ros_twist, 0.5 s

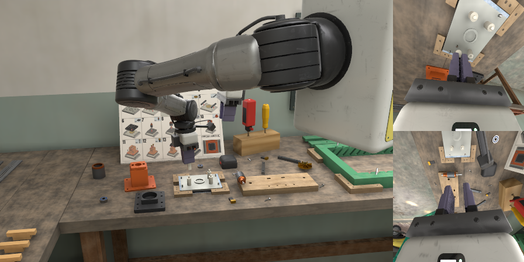R 494 -14 242, 4 10 -99, 94 -35 0, 22. L 567 96 93, -3 -5 -100, -97 24 1, 4. Base. Camera -354 673 564, 79 -52 -32, -56 -83 -2

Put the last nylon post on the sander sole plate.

right_twist: {linear: {x: 0.008, y: -0.008, z: 0.029}, angular: {x: -0.13, y: 0.05, z: 0.00}}
right_gripper: {position: 0.022}
left_twist: {linear: {x: 0.004, y: 0.002, z: -0.041}, angular: {x: 0.07, y: -0.02, z: 0.00}}
left_gripper: {position: 0.000}
cmd_vel: {linear: {x: 0.000, y: 0.000}, angular: {z: 0.000}}
